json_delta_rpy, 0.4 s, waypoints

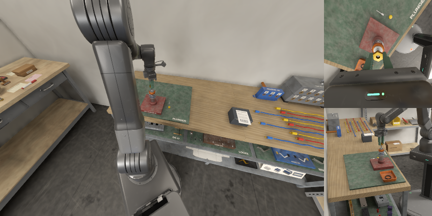R 471 -250 222, 0 0 -100, -99 14 0, 26. Base. Camera -101 -36 708, 56 -29 -77, -46 -89 0

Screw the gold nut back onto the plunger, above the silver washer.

{"arm": {"position": {"x": -0.5, "y": -0.3, "z": -22.7}, "grip": 0.20}, "base": {"forward": 0.0, "left": 0.1, "turn_left": 0.0}}
